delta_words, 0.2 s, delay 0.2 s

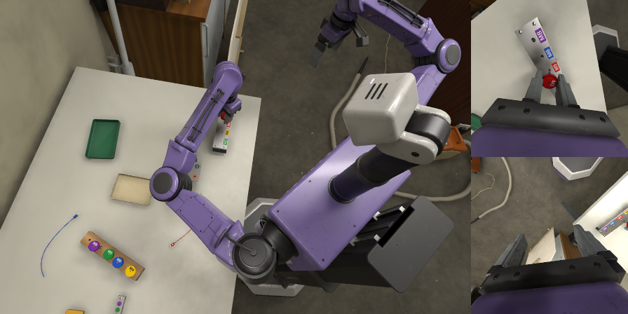R 331 680 637, 0 100 0, -75 0 -66, 94. L 24 857 503, 0 100 0, 70 0 -71, 29. Base. Camera 949, 7 92 38, 100 -7 0

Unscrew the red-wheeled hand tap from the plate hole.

R right 0 L up 1 ccw 35 close 6 B500500500
